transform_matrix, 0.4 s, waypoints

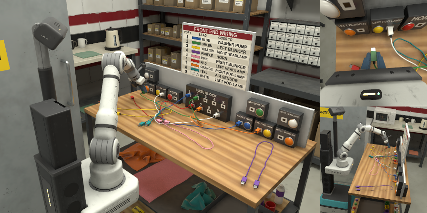R 644 396 71, 54 0 -84, 0 -100 0, 17. Base. Camera -522 -926 748, 64 65 -41, 71 -70 0
matrix: 0.838 0.002 0.545 0.644 0.002 -1.000 0.002 0.396 0.545 0.000 -0.838 0.071; gripper: 0.017
base: 0.000 0.000 0.000

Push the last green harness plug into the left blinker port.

matrix: 0.836 -0.011 0.548 0.682 -0.013 -1.000 0.000 0.435 0.548 -0.007 -0.836 0.051; gripper: 0.000
